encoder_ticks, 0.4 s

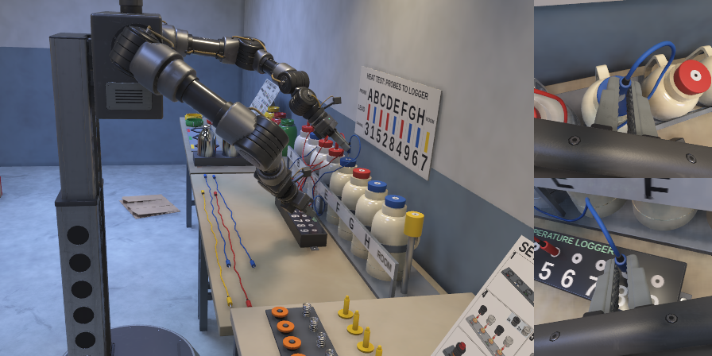R joints 59 32 -110 93 4 -39 86, 584 -118 852, 66 35 -66, 46 -89 -1, 10. L joints 85 11 -107 75 -29 -27 118, 732 2 1035, 68 -34 -65, -44 -90 1, 10. Torso joints 857. Base. Camera 118 -1598 1460, 20 93 -31, 98 -20 5
2723,2408,797,3108,2091,1602,3026,10,3019,2175,827,2899,1720,1736,3389,10,857,0,0,2048

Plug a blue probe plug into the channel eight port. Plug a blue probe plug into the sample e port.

2707,2400,791,3085,2122,1614,3006,0,3013,2174,826,2895,1726,1735,3384,0,857,0,0,2048
